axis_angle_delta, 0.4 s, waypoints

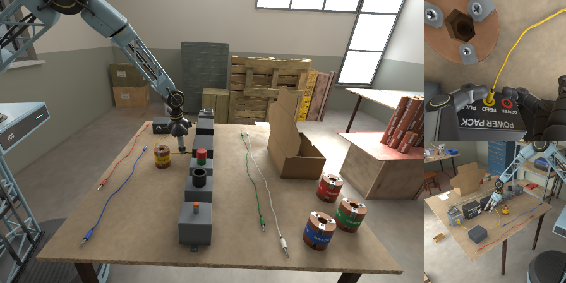R 784 71 841, 14 8 -99, 3 100 9, 24, tips 0 -25 158, 30 124 157, 0 23 160, -30 124 157. Base. Camera 697 -836 1360, 23 86 -46, 97 -24 4

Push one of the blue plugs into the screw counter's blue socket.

position: -6.9 3.9 4.5; rotation: -0.08 0.09 0.99 26.1; gripper: 2.4; thumb: 0.0 0.0 0.0; index: 0.0 0.0 0.0; middle: 0.0 0.0 0.0; ring: 0.0 0.1 0.0
base: 0.0 0.0 0.0
